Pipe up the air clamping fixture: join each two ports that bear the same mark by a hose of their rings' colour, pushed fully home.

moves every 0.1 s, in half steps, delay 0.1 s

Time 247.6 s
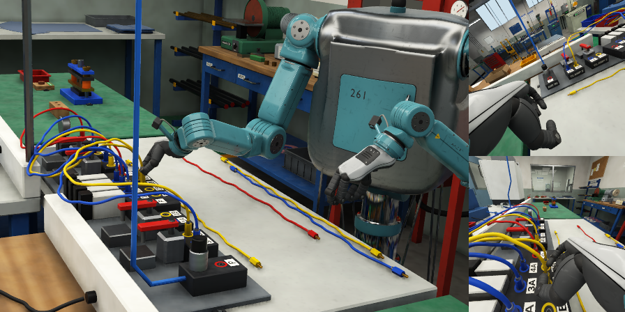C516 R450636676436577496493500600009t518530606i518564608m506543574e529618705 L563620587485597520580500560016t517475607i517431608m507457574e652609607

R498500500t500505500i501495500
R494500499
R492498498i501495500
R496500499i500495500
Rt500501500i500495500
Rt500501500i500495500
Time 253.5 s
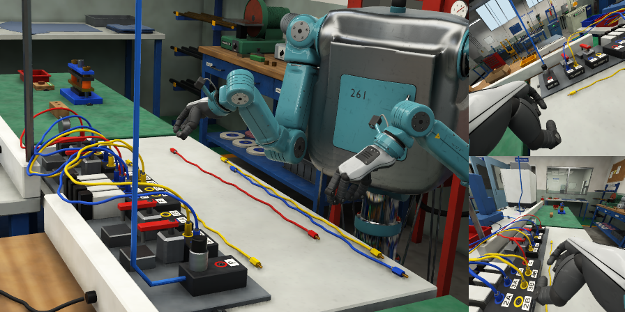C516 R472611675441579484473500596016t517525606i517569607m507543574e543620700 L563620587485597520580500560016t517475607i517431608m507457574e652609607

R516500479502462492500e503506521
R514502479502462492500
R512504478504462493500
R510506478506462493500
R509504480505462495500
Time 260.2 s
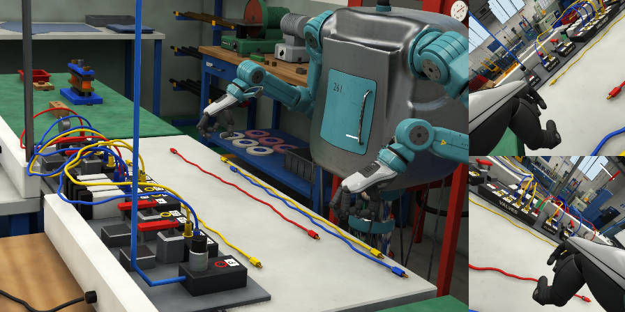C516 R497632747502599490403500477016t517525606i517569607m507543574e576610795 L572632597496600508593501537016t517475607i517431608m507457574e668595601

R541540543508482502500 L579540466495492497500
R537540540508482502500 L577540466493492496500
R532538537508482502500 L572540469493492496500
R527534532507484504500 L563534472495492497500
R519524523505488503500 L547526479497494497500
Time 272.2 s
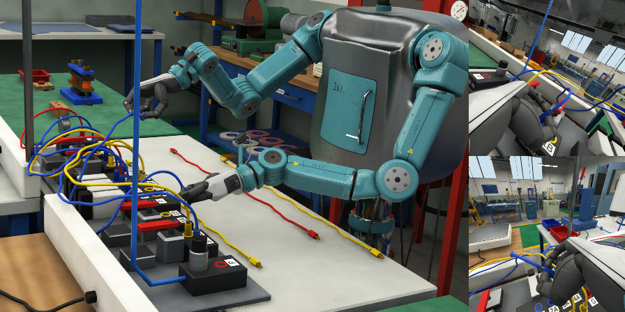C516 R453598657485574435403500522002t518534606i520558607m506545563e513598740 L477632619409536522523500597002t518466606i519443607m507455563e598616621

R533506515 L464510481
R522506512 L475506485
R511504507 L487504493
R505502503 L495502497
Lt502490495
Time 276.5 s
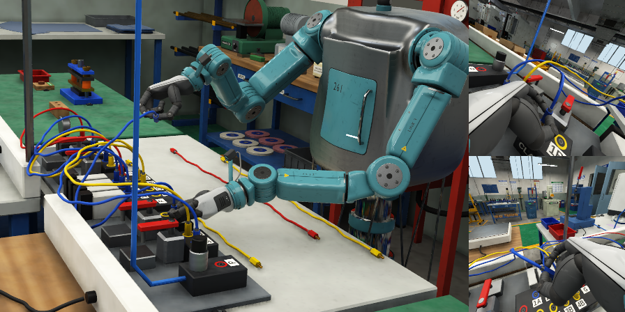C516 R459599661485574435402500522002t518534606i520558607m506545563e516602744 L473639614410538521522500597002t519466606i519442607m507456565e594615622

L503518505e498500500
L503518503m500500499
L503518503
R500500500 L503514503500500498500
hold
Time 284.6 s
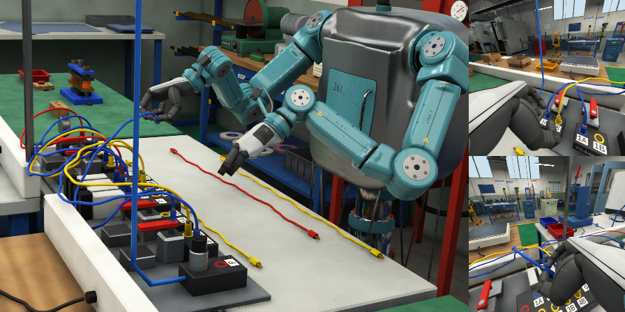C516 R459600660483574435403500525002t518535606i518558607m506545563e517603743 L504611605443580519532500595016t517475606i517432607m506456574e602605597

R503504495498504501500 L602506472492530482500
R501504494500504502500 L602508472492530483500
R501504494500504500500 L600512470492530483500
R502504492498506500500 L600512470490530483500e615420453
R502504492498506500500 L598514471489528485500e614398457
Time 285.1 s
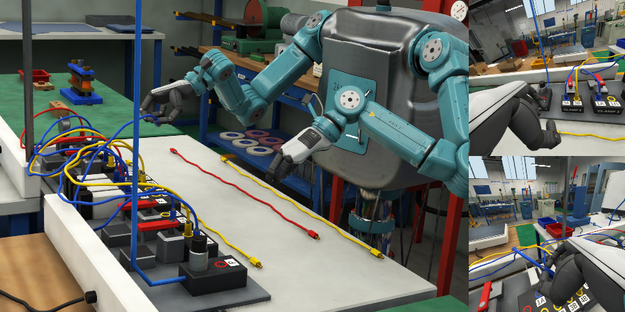C516 R460601658481573435404500529002t518535606i518558607m506545563e518603741 L531613598462589525556500583016t517475606i517432607m506456574e629596584

R502506492498506501500 L596516471489528485500e608374463
R502506492500506502500 L582514471489526487500
R501504494t499509495 L560510476490520491500
R501504494500504500500 L542510482493514494500
R501504496 L534510486495512495500
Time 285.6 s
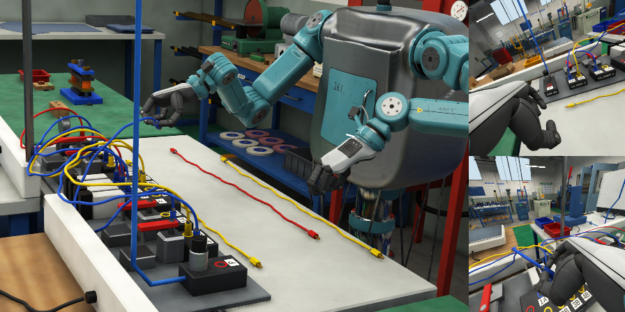C516 R460602656477572435406500533002t518535606i518558607m506545563e519604738 L554617590478595523573501568016t517475606i517432607m506456574e653564575

R501504496498504500500 L532510489495512495500
R501502496e493496502 L532508489496512493500
R501502496e490494506 L523504489
L514502493499504498500
hold
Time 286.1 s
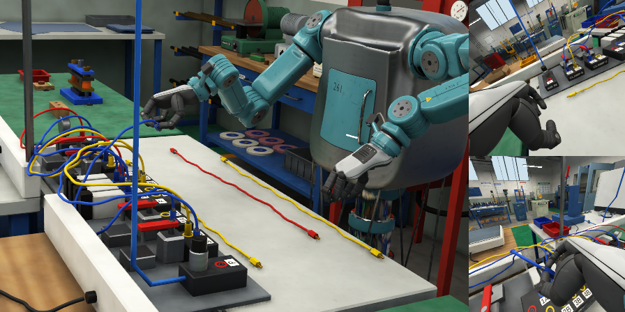C516 R461603655475572435407500536002t517534606i518558607m506545563e519604738 L562619587484597521580500560016t517475606i517432607m506456574e649535573

hold
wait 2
R500500502 B500500501
R499500506500502500500 L498500501 B500501502
R498500508 L493500502 B500501503
R498500510 L493500504500502500500 B500501503
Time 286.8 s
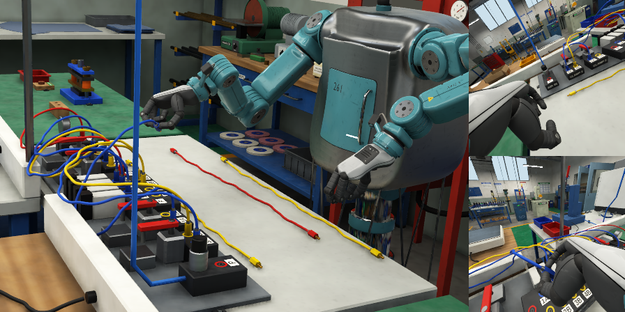C516 R461603655475572435407501536002t517534606i518558607m506545563e518604738 L563619587485597521580500560016t517475606i517432607m506456574e649534573

R497500512500502500500 L492500506 B500501504
R494500515 L490500508500502500500 B500501506
R494500517500502500500 L488500507500504500500 B500502507
R495500519500504500500 L485500509 B500502507
R495500521 L483500510500504502500 B501502508
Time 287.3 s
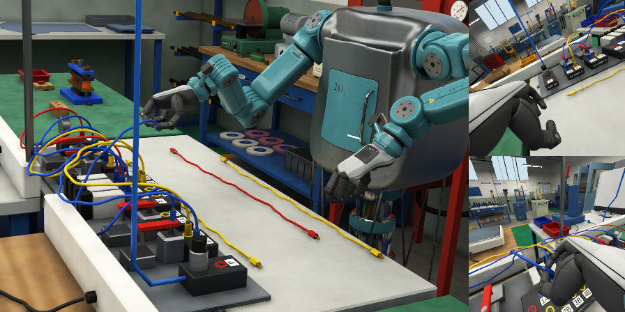C516 R461603655476572435407501536002t517534606i518558607m506545563e518604738 L563619587485597521580500560016t517475606i517432607m506456574e652538572

R492500523500504500500 L483500510 B501502509
R492500525500504500500 L483500510500504500500e487510493 B500503509
R491500527500504502500 L483500510500504500500 B500503510
R493500529500504502500 L481500512500504500500 B500503511
R490500531500504500500 L478500515500504500500 B500503511
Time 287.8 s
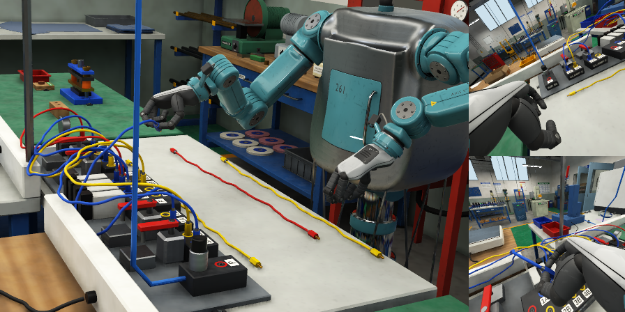C516 R461603655475572435407500536002t517534606i518558607m506545563e518605737 L563619587485597521580500560016t517475606i517432607m506456574e653542571

R488500532500506498500 L476500515500506500500 B500503511
R490500531500506500500e494498523 L478500515500506500500 B501503512
R490500532500504500500 L478500515500506500500 B501504512
R490500532500504500500 L476500515 B500504512
R490500532500506500500 L476500515500504500500 B500504512
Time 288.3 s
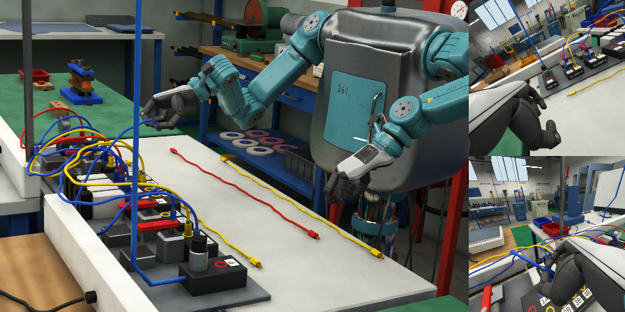C516 R460603655475572435407500536002t517534606i518558607m506545563e516605738 L563619587485597520580500560016t517475606i517432607m506456574e649536569

R492500533500506500500 L478500515500506500500 B500503513
R489500534500506500500 L478500515500506500500 B501503513
R489500534 L476500515500506500500 B501503512
R490500532500504500500 L476500515 B500504512
R490500532500506500500 L478500515500504500500 B500504512
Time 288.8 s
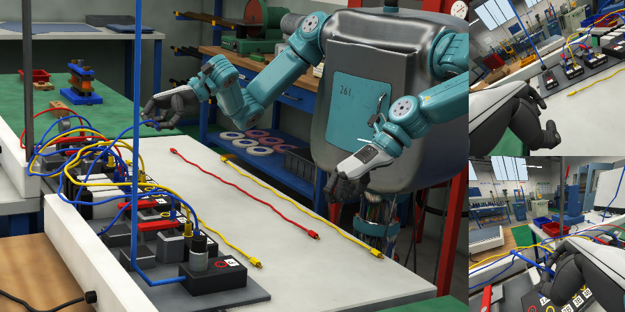C516 R460603655475572435407501536002t517534606i518558607m506545563e515606738 L563619587485597520580500560016t517475606i517432607m506456574e646534567

R492500531500506500500 L480500515500506500500 B500503512
R490500531 L480500514 B500503511
R488500530500504500500 L480500514500504500500 B500503511
R491500527500504500500e497496522 L481500512500504502500 B501503510
R494500525502504500500e497494522 L483500510500504502500 B501503510
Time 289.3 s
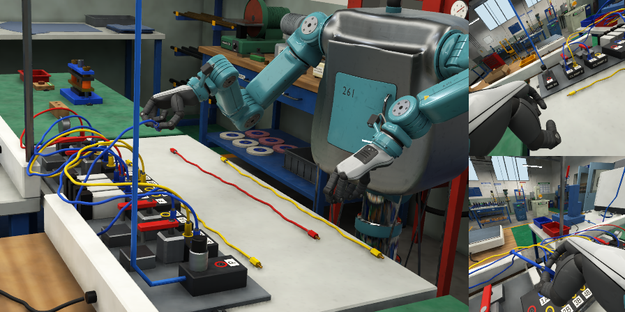C516 R460603655476572435407501536002t517534606i518558607m506545563e515606738 L563619587485597520580500560016t517475606i517432607m506456574e645532567

R492500523502504500500i502490494 L483500510502504500500 B500502509
R493500521500504500500 L483498510500504500500 B500502508
R495500521 L487500511500504500500 B500502508
R495500519500502500500 L487500509 B500502507
R494500515500502500500 L488500505500502500500 B500502506
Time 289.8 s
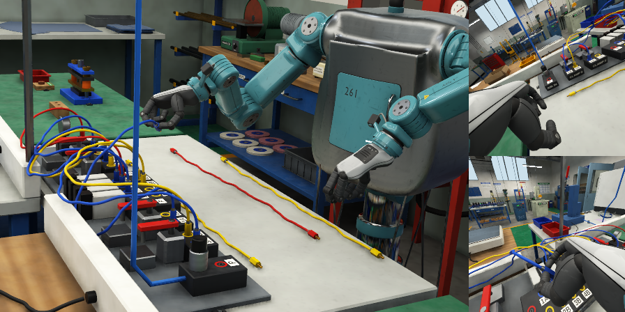C516 R460603655475572435407500536002t517534606i519557607m506545563e514606738 L563619587485597520580500560016t517475606i517432607m506456574e645532567

R495500513500504500500 L490500506500502500500 B500502505
R497500512 L493500504500502500500 B500501504
R498500508 L495500503 B500500503
R499500506 L497500503
L497500503 B500501501
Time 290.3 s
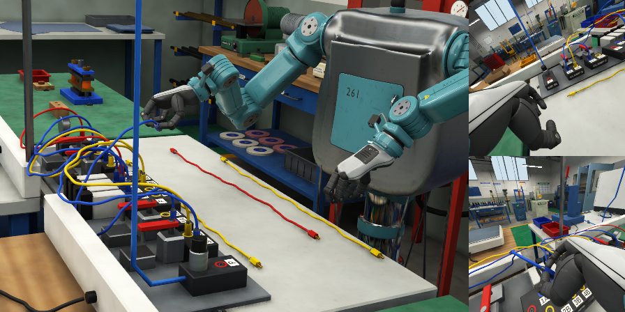C516 R461603655475572435407500536002t517534606i519557607m506545563e514606738 L563619587485597520580500560016t517475606i517432607m506456574e644531567

R500498502 L498500501500502500500 B500501501
R498498508500502500500 L495500503 B501501504
R495500521500504500500 L487500509500504500500 B501502507
R492502531500504500500 L480500515500504500500 B501503511
R490500539500506500500 L475500518500506500500 B501504514
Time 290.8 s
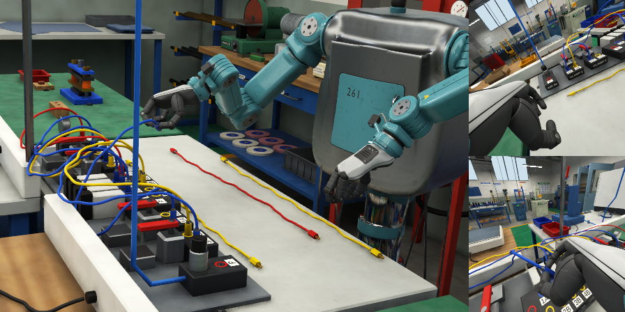C516 R460603655475572435407500536002t517534606i519557607m506545563e514605738 L563619587485597520580500560016t517475606i517432607m506456574e644531566

R488500547500508500500e502494540 L470500519500508500500 B502505517
R487500552500508500500e503492546 L466500522500508500500 B502505520
R486500556500508500500e504492549 L465500526500508500500 B502505521
R485500558500508500500 L464500528500508500500 B502506521
R487500559500510500500 L464500528500508500500 B502506521
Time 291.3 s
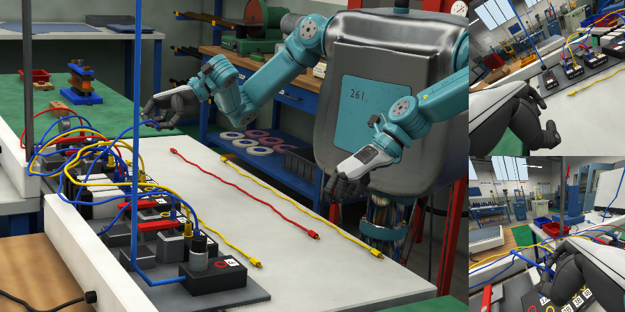C516 R460603655475572435407500536002t517534606i519557607m506545563e512604739 L563619587485597520580500560016t517475606i517432607m506456574e643530566

R487500552500510500500 L466500527500508500500 B502505520
R488500548500508500500 L469500523500508500500 B502504518
R489500543500506500500 L474500520500508500500 B502504515
R492500533t499509495 L480500515 B501504512
R495500521500504500500 L485500509500502502500 B500503508
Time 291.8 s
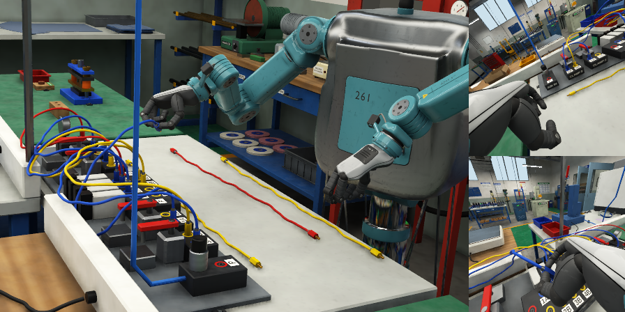C516 R461603655475572435407501536002t517534606i519557607m506545563e512603740 L563619587485597520580500560016t517475606i517432607m506456574e643530567

R497500512 L493500504 B500501504
R499500506 L497500503500502500500
hold
hold
hold
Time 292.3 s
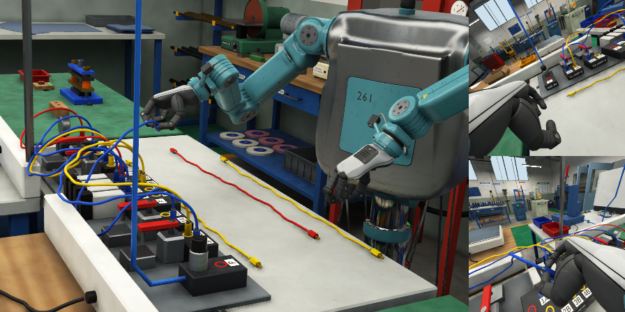C516 R460603655475572435407501536002t515535606i519558607m506545563e513602740 L563619587485597520580500560016t517475606i517432607m506456574e644530567

R497502495497514503500
R494504492493530504500
R494506490490538506500
R494506490490538506500
R492506490490538508500
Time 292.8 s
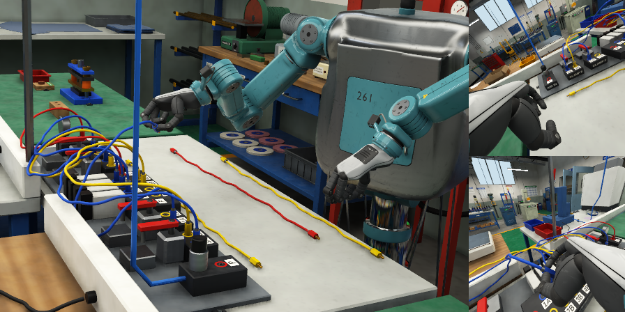C516 R459604654462568438414500552002t515535606i519558607m506545563e515606733 L563619587485597520580500560016t517475606i517432607m506456574e644530567

R492506490492536508500
R494512490493536511500e511514449
R496520491493536513500e514512454
R498528491494536515500
R502538492496534517500
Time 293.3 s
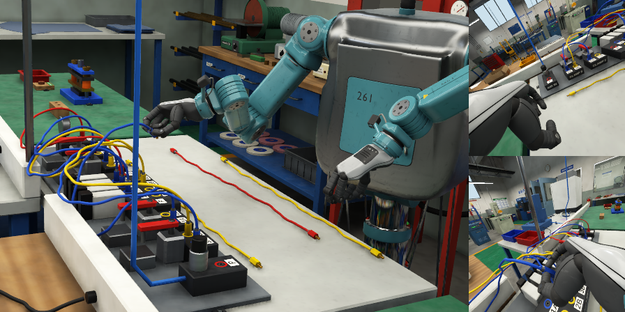C516 R456606652438560449436499577002t515535606i518558607m506545563e518611719 L563619587485597520580500560016t517475606i517432607m506456574e644530567

R506550493499532520500e545526460
R507562496500530523500t501509496e562532458
R510576494504526526500e564528460
R504584493506522526500
R485574488505516522500
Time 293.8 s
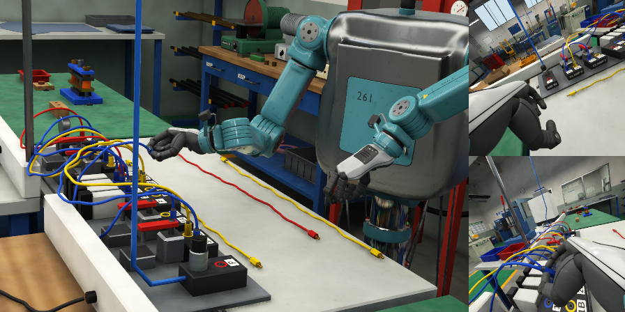C516 R457618651418547468459492591002t515534606i519558607m506545563e531618708 L563619587485597520580500560016t517475606i517432607m506456574e644530567

R465558485504510516500e488486458
R452540484502506509500e474480463
R452524486
R462512488
R473506491
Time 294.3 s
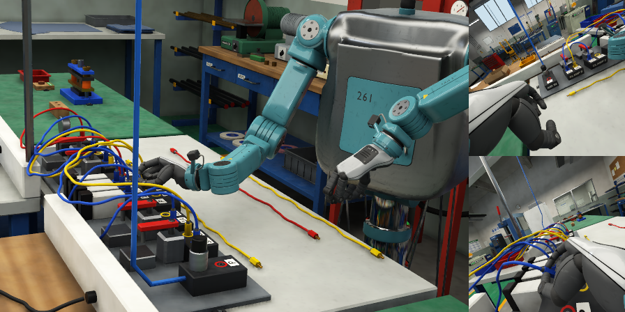C516 R448633648409534479472483594002t515534606i519557607m506545563e529615698 L563619587485597520580500560016t517475606i517432607m506456574e644530567

R486504497
R494502499
R498500500
hold
hold
